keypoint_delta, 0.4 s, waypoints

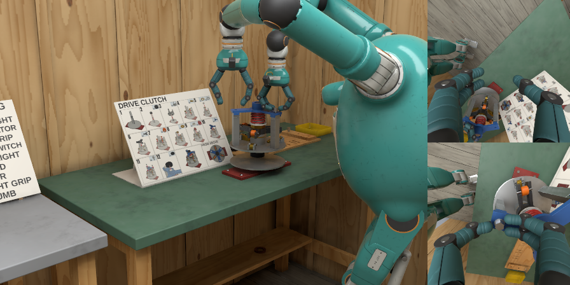R 209 375 1782, 1 100 1, -86 0 51, 17, tips 0 -18 130, 12 17 131, -12 17 131. L 51 288 1527, -1 100 1, -100 -1 9, 50, tips 0 34 145, 12 -33 147, -12 -33 146. Base. Camera 604, 0 26 96, 100 1 0

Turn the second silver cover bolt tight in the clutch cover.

R501500502498500532501500469t500500500i500500500m500500500 L500500500496500500505500500t500500500i500500500m500500500 B500500500
